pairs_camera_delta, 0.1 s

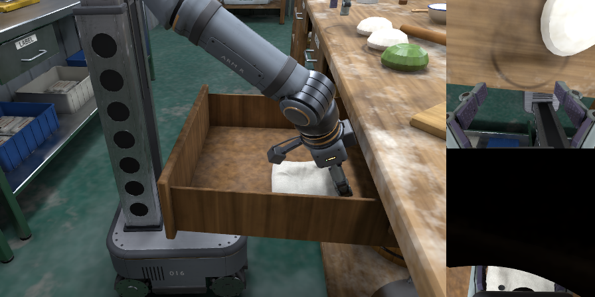R 226 53 659, 45 55 70, 5 77 -64, 63. L 361 -429 1065, 2 84 54, 1 54 -84, 106. Camera 1079, -3 -84 -54

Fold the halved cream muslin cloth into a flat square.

R: position x=+0 y=+0 z=+0 rotation rx=+0.2 ry=-0.1 rz=+0.1 grip=-1 | L: position x=+0 y=+0 z=+0
